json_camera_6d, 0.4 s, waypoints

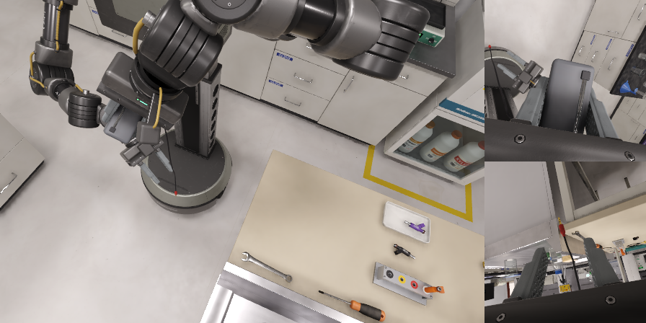R -240 37 834, 50 78 38, 65 -63 43, 44. L -200 -66 467, -63 33 70, -76 -44 -47, 40. Camera 907, 13 -47 -87
{"right": {"position": [-0.240, 0.037, 0.834], "rotation": [-0.576, -0.027, 0.817, 0.646, -0.628, 0.434], "gripper": 0.044}, "left": {"position": [-0.200, -0.066, 0.467], "rotation": [-0.154, 0.832, -0.533, -0.763, -0.443, -0.470], "gripper": 0.040}}

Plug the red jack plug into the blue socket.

{"right": {"position": [-0.240, 0.037, 0.834], "rotation": [-0.576, -0.027, 0.817, 0.646, -0.628, 0.435], "gripper": 0.044}, "left": {"position": [-0.200, -0.067, 0.467], "rotation": [-0.154, 0.833, -0.532, -0.763, -0.442, -0.471], "gripper": 0.030}}
